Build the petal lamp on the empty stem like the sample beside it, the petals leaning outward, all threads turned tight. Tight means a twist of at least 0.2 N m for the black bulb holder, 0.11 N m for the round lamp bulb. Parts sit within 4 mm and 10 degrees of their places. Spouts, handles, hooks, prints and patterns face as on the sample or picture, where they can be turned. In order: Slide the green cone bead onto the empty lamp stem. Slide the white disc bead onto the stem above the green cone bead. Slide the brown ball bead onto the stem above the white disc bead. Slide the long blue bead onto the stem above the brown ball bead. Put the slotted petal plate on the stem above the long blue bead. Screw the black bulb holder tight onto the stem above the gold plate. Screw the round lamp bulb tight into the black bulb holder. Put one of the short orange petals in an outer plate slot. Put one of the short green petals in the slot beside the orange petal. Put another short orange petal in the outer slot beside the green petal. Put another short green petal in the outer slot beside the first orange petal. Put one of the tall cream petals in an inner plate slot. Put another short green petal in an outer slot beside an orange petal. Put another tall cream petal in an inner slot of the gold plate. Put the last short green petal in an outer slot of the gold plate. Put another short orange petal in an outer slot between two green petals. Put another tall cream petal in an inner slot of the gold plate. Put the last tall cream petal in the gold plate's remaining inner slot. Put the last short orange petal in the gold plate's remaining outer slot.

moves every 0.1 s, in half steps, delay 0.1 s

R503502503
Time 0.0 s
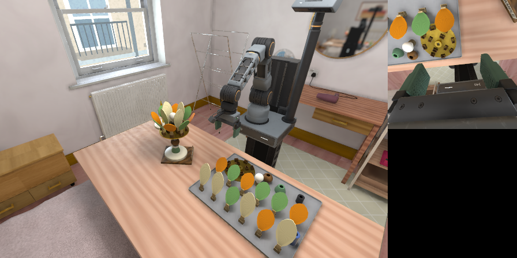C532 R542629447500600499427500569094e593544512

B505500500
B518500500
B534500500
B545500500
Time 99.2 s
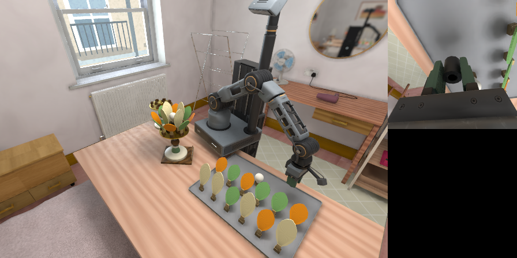C532 R608663400503600500420502439029e566563469

R416456554504496497500
R416456556503498496500
R416458558502498498500
R418458558502498498500
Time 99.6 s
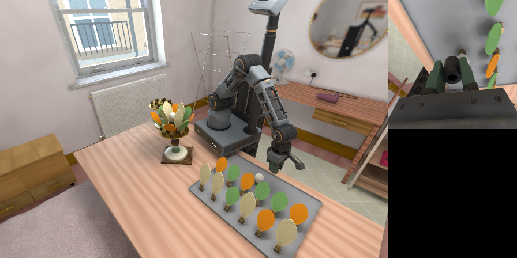C532 R590654412506600502422506438029e554551481

R418458558502498498500
R419458562500498498500
R419458564500496500500
R419458564
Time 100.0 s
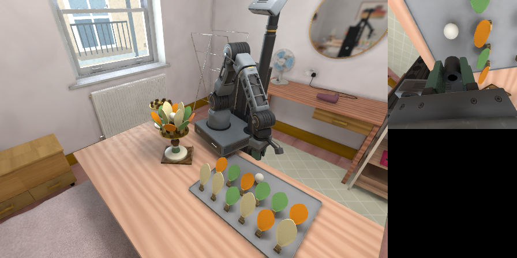C532 R572644424507600502423507437029e544542497

R421458562502498500500
R421458564
R421458566500498500500
R421458566500498500500
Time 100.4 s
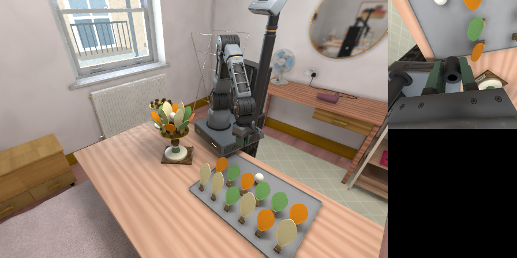C532 R556635438508600502424507436029e538539516

R421458566500498500500
R421458566500498500500
R420458568
R420458570500498502500
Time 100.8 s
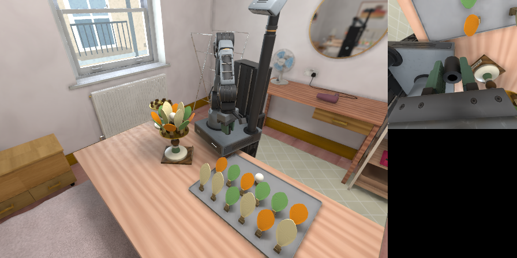C532 R539626452508600501425507434029e541541536

R420458570
R418460570500498500500
R418462572
R418464574
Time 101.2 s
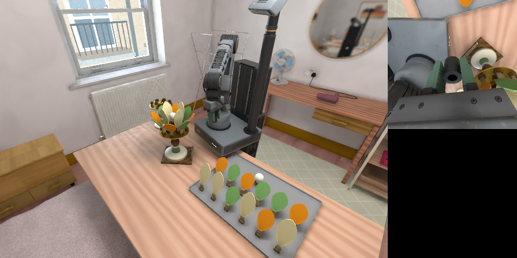C532 R523618466508600500426506433029e554546546

R415468576500498502500
R415472576
R417476578
R417478580
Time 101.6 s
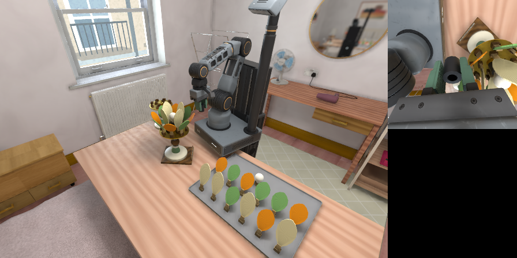C532 R507611482507600499426505432029e567547538

R419484582500498502500
R419488582
R420494584
R422500585502498500500
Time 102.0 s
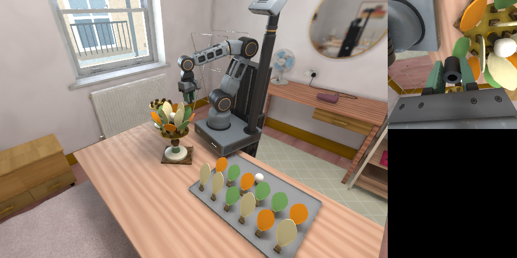C532 R492607499506600498427503432029e565544523

R424506585502498502500
R424512585
R426518585500498502500
R428524587
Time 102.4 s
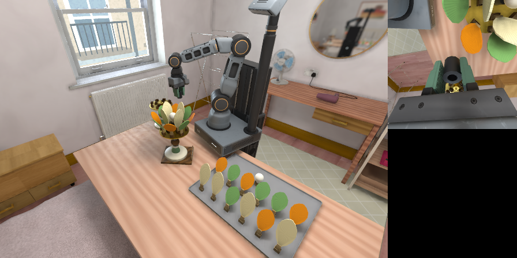C532 R477608517505600499427503431029e550540517

R432530588502500502500
R434536586
R437540584501498504500
R438542585
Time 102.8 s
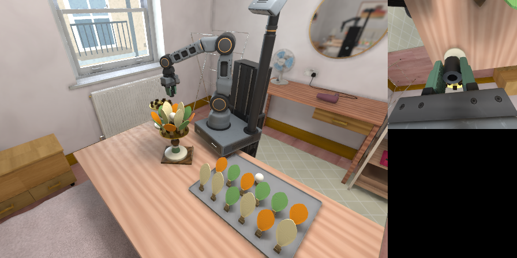C532 R463615535504600498428502431029e533539520

R438542585502500502500
R438544587502500502500
R438544587
R441542583501500504500
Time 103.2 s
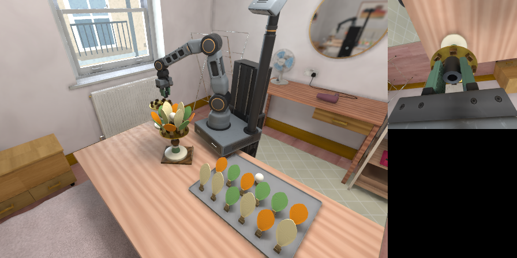C532 R451624553502600499428501431029e515543529

R448538570
R459532555
R475528535
R490524517
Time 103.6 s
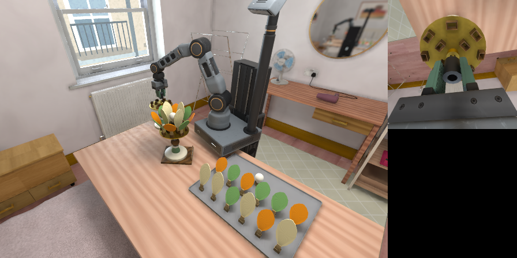C532 R442632567501600499428500431029e506548536

R499514504
hold
hold
hold
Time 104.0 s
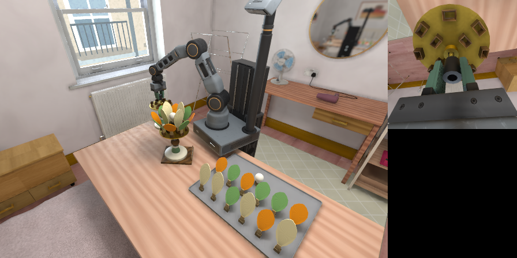C532 R440635568501600499428500431029e507548535

R510498499
R512500500502500502500
R516504498
R516506498501500504500
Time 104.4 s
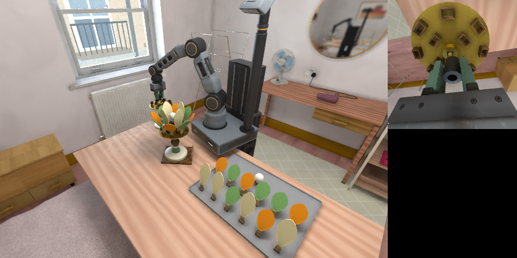C532 R440635568501600500428500431029e511546534

R508512501
R499514504
R495516505
R495516507
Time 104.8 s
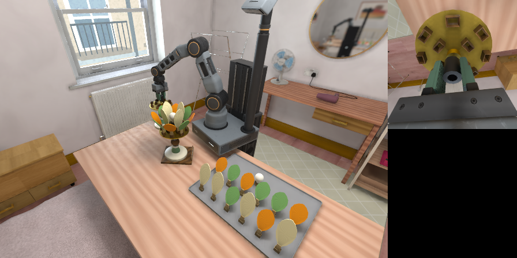C532 R442636567499600501428500431029e510546534

R495514507
R495514505
R497504506
R495504505
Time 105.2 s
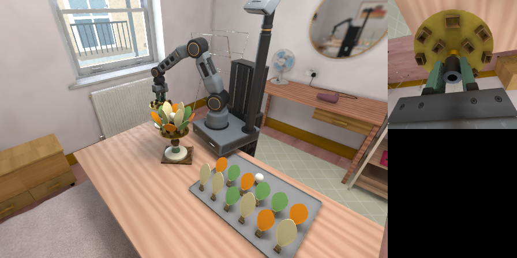C532 R443637567498600501428499431029e508547535

hold
hold
hold
hold
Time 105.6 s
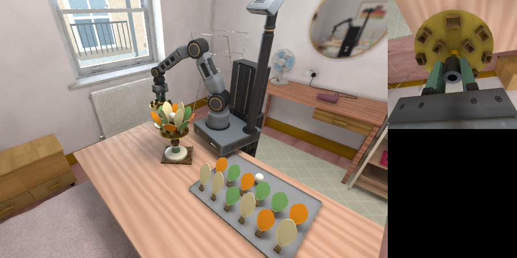C532 R442637567499600501428500431029e506548536

hold
R495506505
R495510505
R495512505
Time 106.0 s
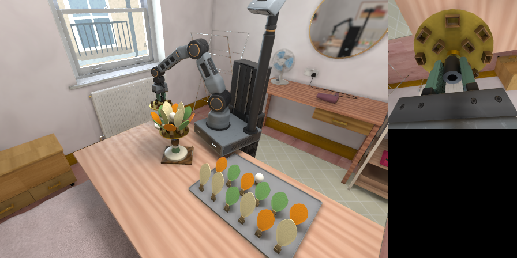C532 R442637567499600501428500431029e505549537

R495516505
R495506507500500500500
R495506505500500500500
hold
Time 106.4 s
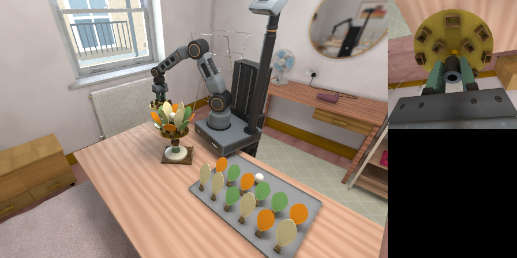C532 R442637567498600501428499431029e505549537

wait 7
R500508502
R500506502
R500506500
R498506500
R496506501
hold
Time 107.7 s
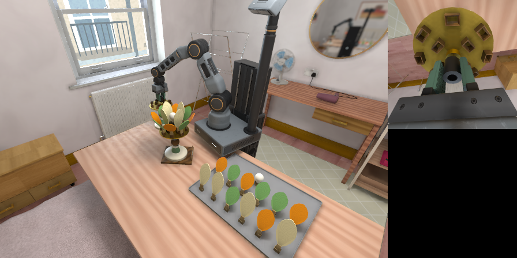C532 R442637567498600501428499431029e504549537

R497508504
R497506506
hold
R499506506
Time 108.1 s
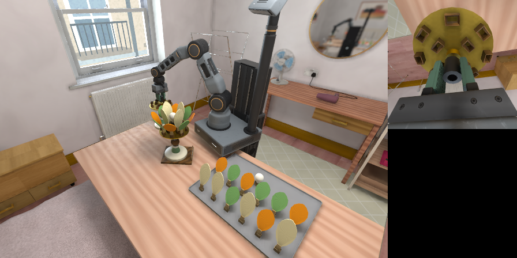C532 R442637567498600500428499431029e504549537

hold
R501506504500500498500
R504506503
hold
R502506500
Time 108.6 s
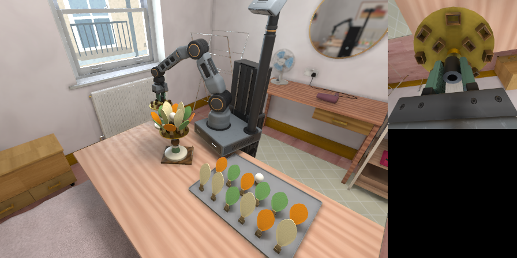C532 R442637568498600501428499431029e505549537

R502506498
R501506496
R497506496
hold
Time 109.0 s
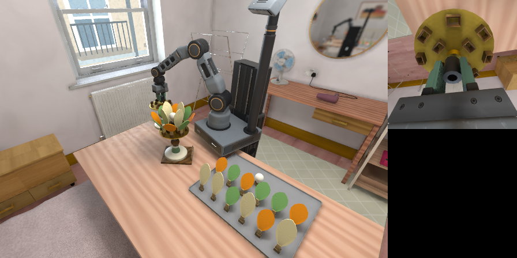C532 R442637567499600501428500431029e505549537

R494506501
R493506505
R491508505
R493506505
